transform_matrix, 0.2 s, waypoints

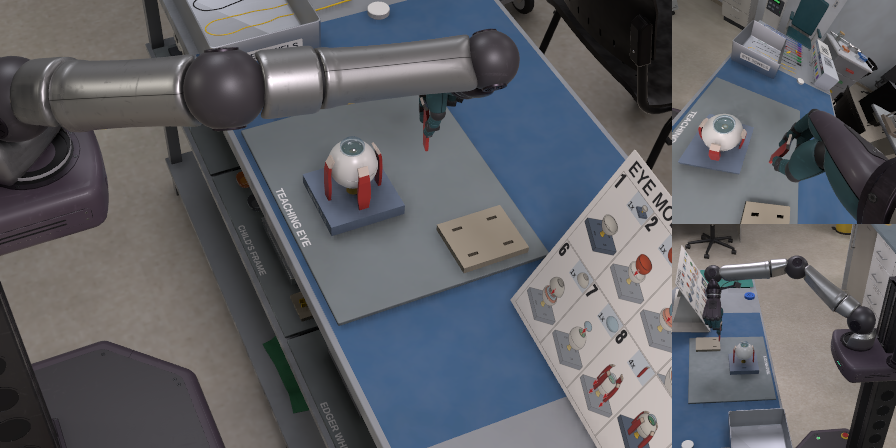R 622 -144 172, -15 3 -99, 24 97 -1, 7, tips 15 31 124, 15 62 126, 6 45 63, -10 42 56, -22 42 51. Base. Camera 33 -1201 1295, 26 61 -75, 92 -39 -1
matrix: -0.960 0.236 -0.150 0.622 0.235 0.972 0.026 -0.144 0.152 -0.010 -0.988 0.172; gripper: 0.007; thumb: 0.015 0.031 0.124; index: 0.015 0.062 0.126; middle: 0.006 0.045 0.063; ring: -0.010 0.042 0.056; little: -0.022 0.042 0.051
base: 0.000 0.000 0.000

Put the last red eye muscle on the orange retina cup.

matrix: -0.981 -0.102 -0.164 0.603 -0.099 0.995 -0.026 -0.121 0.165 -0.009 -0.986 0.179; gripper: 0.000; thumb: 0.016 0.046 0.120; index: 0.017 0.048 0.121; ring: -0.010 0.042 0.057; little: -0.021 0.041 0.051
